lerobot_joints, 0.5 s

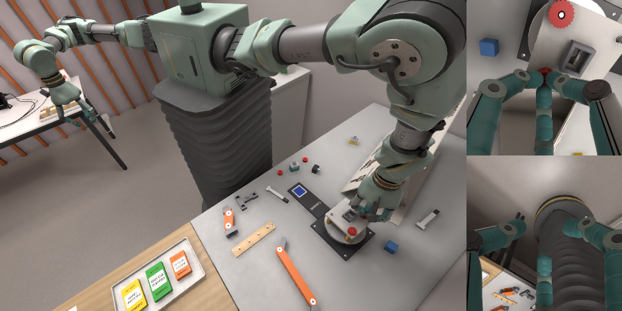R joints 105 67 -100 121 -119 110 18, 398 -336 314, 0 0 -100, -100 0 0, 44, tips 0 -30 146, 26 15 146, -26 15 146. L joints -37 118 -72 111 78 24 134, 48 609 124, 0 1 -100, 57 -82 -1, 5, tips 0 11 147, 10 -4 146, -9 -6 146. Torso joints 440. Base. Camera 469 580 725, -44 -53 -72, -66 74 -14
{"right_j1.pos": 105.3, "right_j2.pos": 67.0, "right_j3.pos": -99.9, "right_j4.pos": 121.2, "right_j5.pos": -118.5, "right_j6.pos": 110.1, "right_j7.pos": 18.3, "right_grip.pos": 31, "right_thumb_x.pos": 0.0, "right_thumb_y.pos": -29.9, "right_thumb_z.pos": 146.3, "right_index_x.pos": 26.0, "right_index_y.pos": 15.2, "right_index_z.pos": 146.2, "right_middle_x.pos": -25.9, "right_middle_y.pos": 15.3, "right_middle_z.pos": 146.2, "left_j1.pos": -37.1, "left_j2.pos": 118.3, "left_j3.pos": -72.2, "left_j4.pos": 111.5, "left_j5.pos": 78.3, "left_j6.pos": 24.3, "left_j7.pos": 134.0, "left_grip.pos": 4, "left_thumb_x.pos": 0.0, "left_thumb_y.pos": 10.7, "left_thumb_z.pos": 147.0, "left_index_x.pos": 9.8, "left_index_y.pos": -4.5, "left_index_z.pos": 145.9, "left_middle_x.pos": -8.7, "left_middle_y.pos": -5.6, "left_middle_z.pos": 145.9, "t1.pos": 440.5, "forward.pos": 0.0, "left.pos": 0.0, "turn_left.pos": 0.0}

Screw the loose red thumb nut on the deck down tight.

{"right_j1.pos": 105.4, "right_j2.pos": 66.9, "right_j3.pos": -99.8, "right_j4.pos": 121.2, "right_j5.pos": -118.5, "right_j6.pos": 110.2, "right_j7.pos": 18.4, "right_grip.pos": 31, "right_thumb_x.pos": 0.0, "right_thumb_y.pos": -30.6, "right_thumb_z.pos": 145.9, "right_index_x.pos": 26.2, "right_index_y.pos": 15.5, "right_index_z.pos": 146.3, "right_middle_x.pos": -26.2, "right_middle_y.pos": 15.5, "right_middle_z.pos": 146.3, "left_j1.pos": -21.3, "left_j2.pos": 115.2, "left_j3.pos": -78.6, "left_j4.pos": 111.0, "left_j5.pos": 74.0, "left_j6.pos": 13.4, "left_j7.pos": 78.3, "left_grip.pos": 4, "left_thumb_x.pos": 0.0, "left_thumb_y.pos": 10.8, "left_thumb_z.pos": 146.4, "left_index_x.pos": 8.8, "left_index_y.pos": -5.5, "left_index_z.pos": 147.0, "left_middle_x.pos": -9.0, "left_middle_y.pos": -5.7, "left_middle_z.pos": 146.4, "t1.pos": 440.0, "forward.pos": 0.0, "left.pos": 0.0, "turn_left.pos": 0.0}
